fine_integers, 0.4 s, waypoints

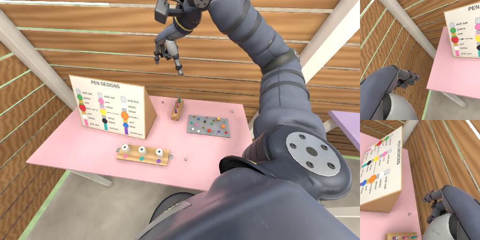R 480 -240 407, 0 0 -100, 97 26 0, 71, tips 15 -12 123, 15 105 124, 6 43 77, -10 40 67, -22 39 63. L 445 354 442, 0 0 -100, -100 0 0, 96, tips 15 12 123, 21 -106 124, 4 -106 125, -13 -107 122, -28 -104 102. Base. Head -34 52. Camera 113 -42 625, 51 -35 -79, -56 -83 0
48018,-23956,40655,19085,24898,3,7147,1516,-1227,12300,1540,10532,12379,606,4308,7676,-1030,3997,6711,-2153,3873,6337,44468,35368,44186,22210,-22197,2,9600,1507,1202,12308,2108,-10566,12423,400,-10619,12530,-1251,-10690,12154,-2811,-10437,10222,0,0,0,-5952,9042

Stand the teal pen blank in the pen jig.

49641,-25946,38025,19406,25032,350,4513,1529,672,12429,1543,8375,12520,590,4318,7491,-1038,3998,6694,-2094,3946,6005,44467,35369,44186,22211,-22197,3,9600,1507,1202,12308,2108,-10566,12423,400,-10619,12530,-1251,-10690,12154,-2811,-10437,10222,1,0,4,-5948,9042
